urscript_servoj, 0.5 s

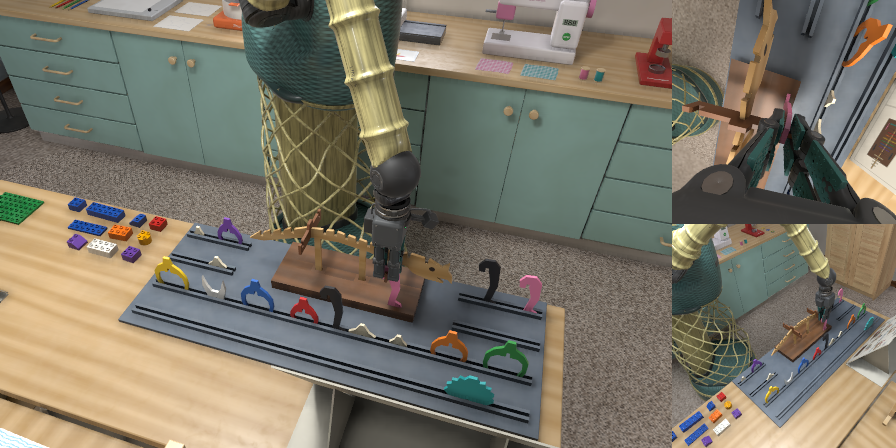R joints 131 6 2 102 -13 -29 -38, 754 -254 139, 1 -1 -100, 72 -70 1, 12. Torso joints 649. Base. Camera 1408 -691 935, -68 33 -66, 45 89 -1
servoj([2.2887, 0.1118, 0.0387, 1.7792, -0.2248, -0.5088, -0.6625])
rq_move(228)
set_torso([0.649])
set_base([0.000, 0.000, 0.0000])

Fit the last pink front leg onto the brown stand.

servoj([2.3600, 0.1074, 0.0494, 1.7851, -0.2174, -0.5760, -0.6583])
set_base([0.000, 0.000, 0.0001])
